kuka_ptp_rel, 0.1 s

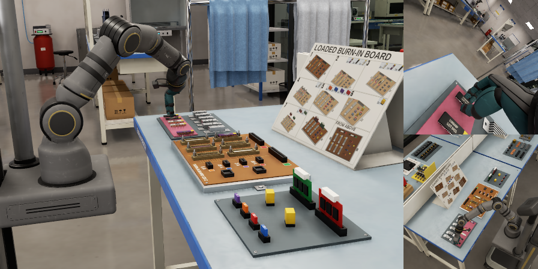R joints -4 35 42 90 11 40 -61, 412 362 822, 0 0 -100, 1 100 0, 11, tips 13 27 104, 18 50 105, 4 51 105. Torso joints 395. Base. Camera 119 -1230 1185, 24 94 -26, 97 -25 -3

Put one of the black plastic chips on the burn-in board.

PTP_REL {A1 0.21, A2 -0.67, A3 0.17, A4 -0.31, A5 0.16, A6 0.87, A7 0.25}
GRIP(0.0)
